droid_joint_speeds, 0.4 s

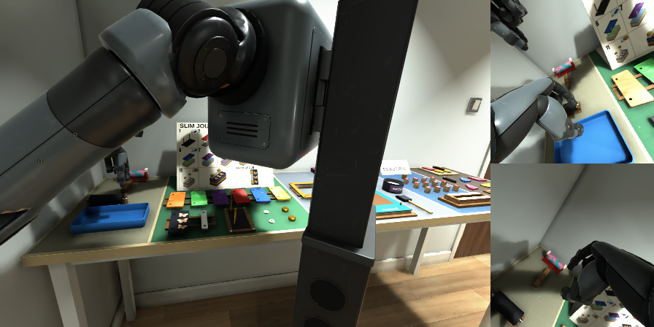R joints 78 29 -72 92 47 -108 113, 625 -15 260, 2 -4 -100, 74 -67 5, 22, tips 17 19 123, 26 73 125, 6 44 75, -13 41 67. L joints 27 46 -44 121 41 -68 28, 513 69 124, -8 -2 -100, -81 59 5, 22, tips 17 -19 123, 26 -73 125, 6 -44 75, -13 -40 67. Torso joints 700. Base. Camera -130 448 389, 47 -84 -29, -87 -50 4

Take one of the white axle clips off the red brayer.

[0.01, -0.01, 0.00, -0.01, 0.00, 0.00, 0.00, 0.77, 0.000, 0.000, 0.000, 0.000, 0.000, 0.000, 0.000, 0.000, 0.000, 0.000, 0.000, 0.000, -0.01, 0.01, 0.01, 0.00, 0.01, 0.01, -0.01, 0.77, 0.000, 0.000, 0.000, 0.000, 0.000, 0.000, 0.000, 0.000, 0.000, 0.000, 0.000, 0.000, 0.000, 0.130, -0.005, -0.191]
